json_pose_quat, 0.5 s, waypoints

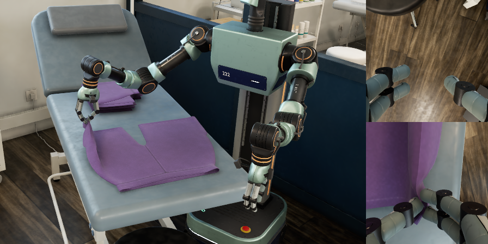R 567 -481 84, 15 -8 -99, 85 -50 17, 0, tips 0 -12 145, 12 0 145, -12 1 145. L 646 344 80, 0 0 -100, -100 -3 0, 39, tips 0 29 145, 12 -28 146, -12 -28 146. Base. Camera 1775 792 913, -76 -49 -43, -57 82 5
{"right": {"position": [0.567, -0.481, 0.084], "rotation": [0.072, 0.865, 0.495, 0.043], "gripper": 0.000, "thumb": [0.000, -0.012, 0.145], "index": [0.012, 0.000, 0.145], "middle": [-0.012, 0.001, 0.145]}, "left": {"position": [0.646, 0.344, 0.080], "rotation": [0.001, -0.718, 0.696, 0.001], "gripper": 0.039, "thumb": [0.000, 0.029, 0.145], "index": [0.012, -0.028, 0.146], "middle": [-0.012, -0.028, 0.146]}, "base": [0.000, 0.000, 0.000]}

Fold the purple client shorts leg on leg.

{"right": {"position": [0.602, -0.422, 0.083], "rotation": [0.071, 0.840, 0.535, 0.049], "thumb": [0.000, 0.018, 0.126], "index": [0.012, -0.021, 0.133], "middle": [-0.012, -0.020, 0.133]}, "left": {"position": [0.646, 0.344, 0.079], "gripper": 0.040}, "base": [0.005, -0.004, -0.083]}
